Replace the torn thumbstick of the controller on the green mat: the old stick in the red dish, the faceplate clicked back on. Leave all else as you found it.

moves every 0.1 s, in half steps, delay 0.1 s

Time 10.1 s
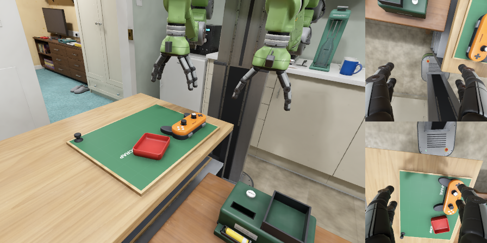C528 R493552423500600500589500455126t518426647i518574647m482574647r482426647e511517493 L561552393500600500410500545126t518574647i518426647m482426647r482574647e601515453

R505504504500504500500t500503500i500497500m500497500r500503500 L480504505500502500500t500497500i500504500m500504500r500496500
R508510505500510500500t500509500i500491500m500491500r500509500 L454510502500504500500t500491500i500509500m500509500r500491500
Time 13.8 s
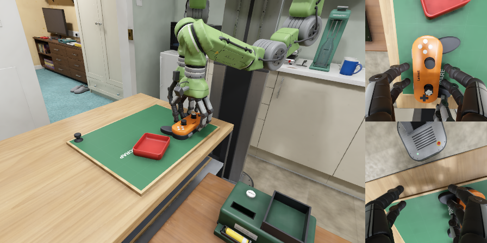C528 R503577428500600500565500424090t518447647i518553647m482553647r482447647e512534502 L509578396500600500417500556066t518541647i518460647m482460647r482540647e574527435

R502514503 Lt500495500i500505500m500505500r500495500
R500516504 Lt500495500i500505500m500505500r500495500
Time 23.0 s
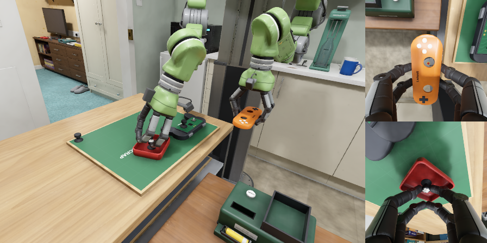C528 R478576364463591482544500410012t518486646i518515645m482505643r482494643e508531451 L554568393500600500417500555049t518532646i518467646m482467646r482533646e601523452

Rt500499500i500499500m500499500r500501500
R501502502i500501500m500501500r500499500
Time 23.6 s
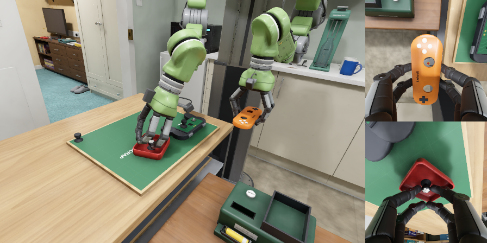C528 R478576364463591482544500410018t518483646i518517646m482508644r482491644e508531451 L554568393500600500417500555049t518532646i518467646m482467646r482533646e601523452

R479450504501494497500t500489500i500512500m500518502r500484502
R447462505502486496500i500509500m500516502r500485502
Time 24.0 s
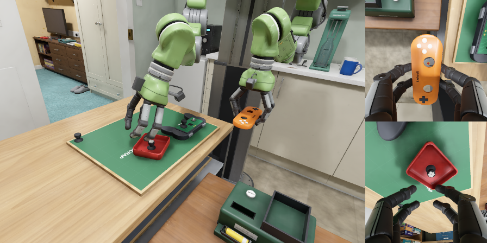C528 R468569364468592480553500415039t518472647i518528646m482525646r482475646e503529451 L554568393500600500417500555049t518532646i518467646m482467646r482533646e601523452

R400502506506472494500r500497501
R400504506504472495500
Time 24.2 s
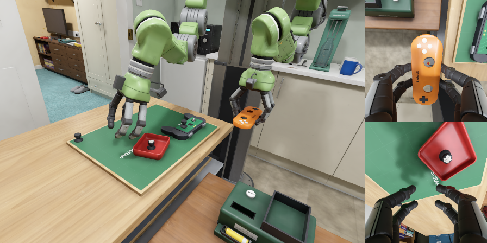C528 R457570364472594479562501421040t518472646i518528646m482527646r482473647e497527450 L554568393500600500417500555049t518532646i518467646m482467646r482533646e601523452

R401502507504472495500
R403500506504472495500m500501500
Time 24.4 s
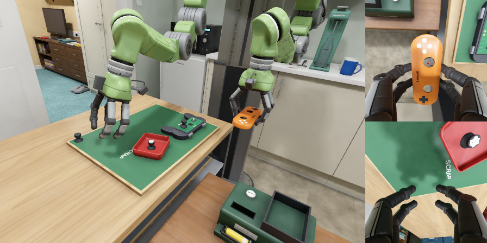C528 R446570365476595478570501428040t518472646i518528646m482527646r482472647e491525448 L554568393500600500417500555049t518532646i518467646m482467646r482533646e601523452

R407502506504474495500
R418504504503476498500
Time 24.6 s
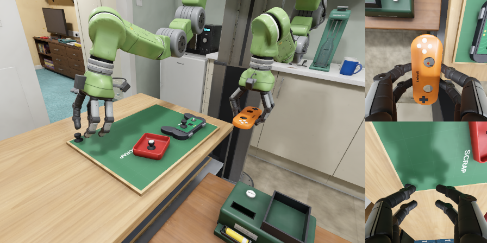C528 R436571365481595477577500436040t518472646i518528646m482528646r482472647e485522446 L554568393500600500417500555049t518532646i518467646m482467646r482533646e601523452

R434506503503482498500
R460512504502488499500
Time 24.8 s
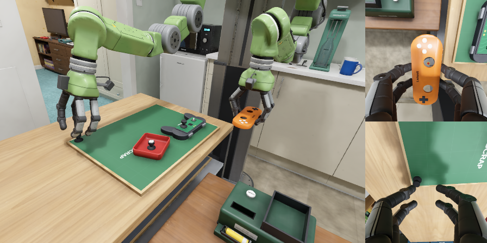C528 R428572365484596477581500442040t518472646i518528646m482528646r482472647e480519445 L554568393500600500417500555049t518532646i518467646m482467646r482533646e601523452

R480514503500494500500
R495510503
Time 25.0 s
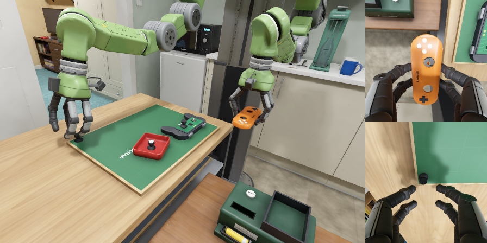C528 R426574365485596477583500444040t518472646i518528646m482528646r482472647e478518444 L554568393500600500417500555049t518532646i518467646m482467646r482533646e601523452

hold
hold
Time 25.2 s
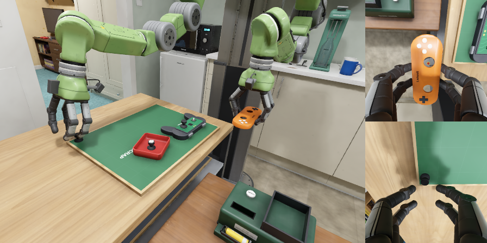C528 R426574366485596477583500444040t518472646i518528646m482528646r482472647e478519444 L554568393500600500417500555049t518532646i518467646m482467646r482533646e601523452

R501498502500500500500
R501498502
R501500502t500503500i500498500m500498500r500503500
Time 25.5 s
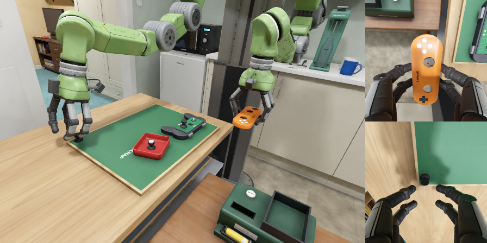C528 R426574366485596477583500444040t518472646i518528646m482528646r482472647e478519444 L554568393500600500417500555049t518532646i518467646m482467646r482533646e601523452

R504506507t500508500i500492500m500492500r500509500
R506514513t500512500i500489500m500489500r500512500
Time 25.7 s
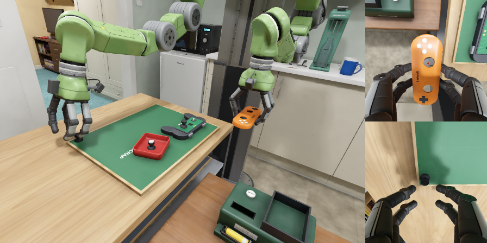C528 R426575366485596477583500444038t518474646i518527646m482527646r482474647e478519445 L554568393500600500417500555049t518532646i518467646m482467646r482533646e601523452

R505516511t500511500i500489500m500489500r500512500
R503512505t500505500i500496500m500496500r500506500
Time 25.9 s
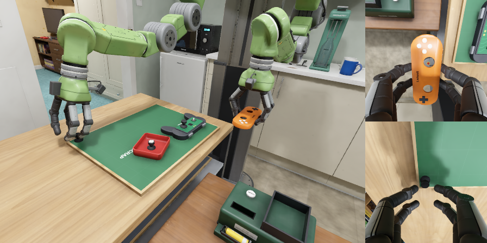C528 R426577367485596477583500444023t518481647i518520646m482520646r482481647e479520446 L554568393500600500417500555049t518532646i518467646m482467646r482533646e601523452

R502506503t500503500i500496500m500496500r500504500
Rt500502499i500497499m500497499r500504498
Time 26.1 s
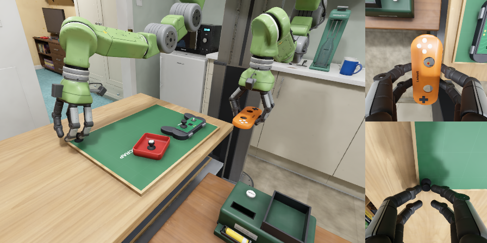C528 R426578367485596477583500444017t518485647i518517646m482517646r482485647e479521446 L554568393500600500417500555049t518532646i518467646m482467646r482533646e601523452

R501498502t500508497i500489496m500489496r500512495
R503492501t500513495i500482493m500483493r500518492
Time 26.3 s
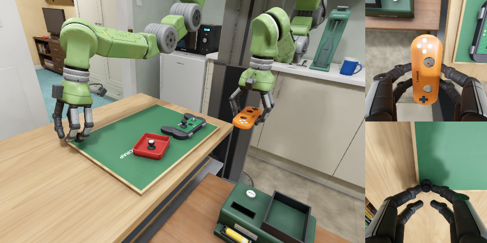C528 R426578367485596477583500444015t518485646i518517646m482515646r482487646e479521446 L554568393500600500417500555049t518532646i518467646m482467646r482533646e601523452

R510468505t500513494i500481492m500484493r500516492
R523446511t500513494i500481492r500511495
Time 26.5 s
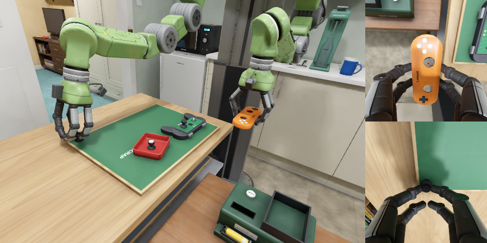C528 R426577367485596477583500444013t518487646i518515646m482507643r482496643e479521446 L554568393500600500417500555049t518532646i518467646m482467646r482533646e601523452

R553454521m500489495
R583476531t500513495
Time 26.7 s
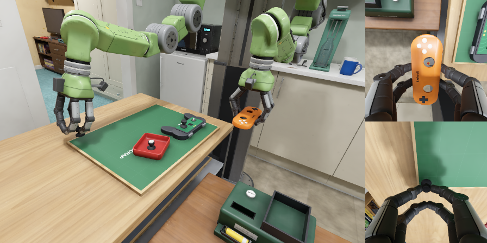C528 R429571368484596477583500444012t518487646i518515646m482507643r482496643e482522448 L554568393500600500417500555049t518532646i518467646m482467646r482533646e601523452

R597490539
R600492539
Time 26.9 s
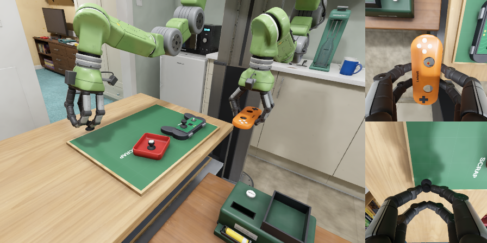C528 R439569372484596477583500444012t518487646i518515646m482507643r482496643e489526454 L554568393500600500417500555049t518532646i518467646m482467646r482533646e601523452

R600494539
R599494538
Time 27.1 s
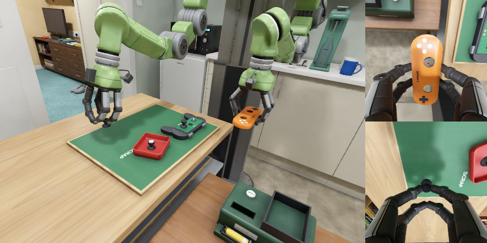C528 R450568376484596476583500444012t518487646i518515646m482507643r482496643e494529459 L554568393500600500417500555049t518532646i518467646m482467646r482533646e601523452

R597494539t500512495i500482493m500491496r500509496
R597494539e543508546 Le499502498
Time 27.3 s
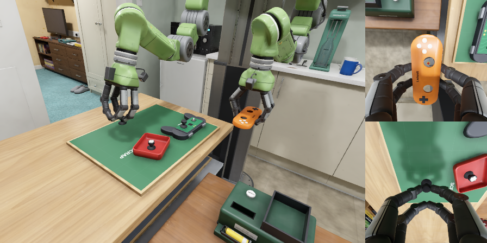C528 R460567380484596477583500444012t518487646i518515646m482507643r482496643e499532464 L554568393500600500417500555049t518532646i518467646m482467646r482533646e601523452

R600494539i500483493r500508496
R600492539t500511496i500484494m500492497r500508497
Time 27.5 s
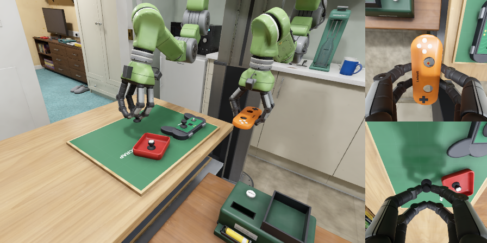C528 R470567384484596477583500444012t518487646i518515646m482507643r482496643e504532469 L554568393500600500417500555049t518532646i518467646m482467646r482533646e601523452

R600494539m500493497r500507497
R599492538t500510496i500485494
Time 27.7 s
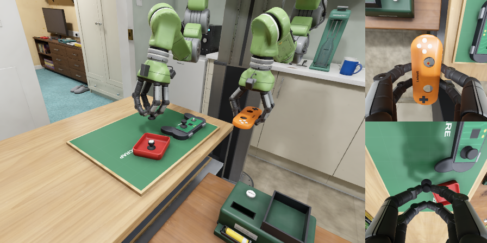C528 R481566388484596477583500444012t518487646i518515646m482507643r482496643e507533474 L554568393500600500417500555049t518532646i518467646m482467646r482533646e601523452

R597494539t500509496i500486495m500495498r500505498
R594494538t500507497i500489496m500497499r500503499
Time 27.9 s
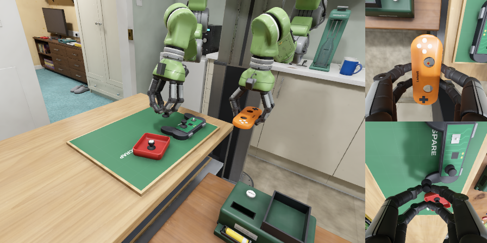C528 R491565392484596477583500444012t518487646i518515646m482507643r482496643e510534479 L554568393500600500417500555049t518532646i518467646m482467646r482533646e601523452

R583498535i500490497m500498500r500501500
R570502529t500506498i500491498m500499500
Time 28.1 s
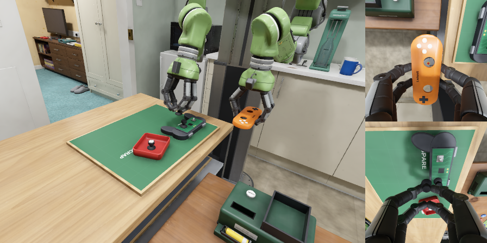C528 R501565396484596477583500444013t518487646i518516646m482508644r482495644e511534482 L554568393500600500417500555049t518532646i518467646m482467646r482533646e601523452

R547508518t500505498i500492498m500499500r500500499
R525514510t500504498i500493498m500501500r500499500
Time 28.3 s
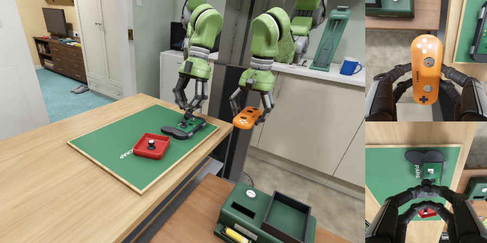C528 R508565398484596477583500444013t518487647i518516647m482508644r482495644e512535484 L554568393500600500417500555049t518532646i518467646m482467646r482533646e601523452

R509512504t500503499i500495498m500502501r500498501
Rm500503501r500497501
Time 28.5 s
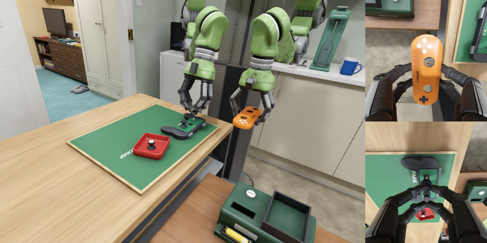C528 R510567399484596477583500444014t518486646i518516647m482509644r482494644e512535485 L554568393500600500417500555049t518532646i518467646m482467646r482533646e601523452

R499500503t500505498i500492497m500499500r500501500
Rm500498499
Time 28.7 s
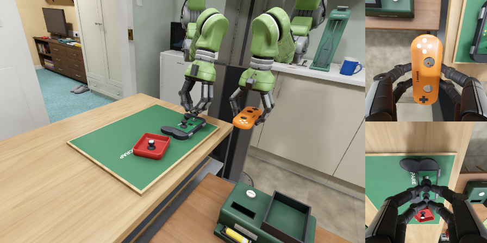C528 R510567399484596477583500444014t518486647i518516647m482510645r482492645e512535485 L554568393500600500417500555049t518532646i518467646m482467646r482533646e601523452

Rt500507498i500491497m500497499r500503499
hold
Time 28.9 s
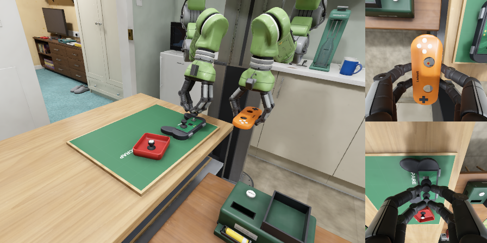C528 R510567399485596477583500444014t518486646i518516646m482509645r482494644e512535485 L554568393500600500417500555049t518532646i518467646m482467646r482533646e601523452

hold
Rt500505498i500493498m500500499r500501500
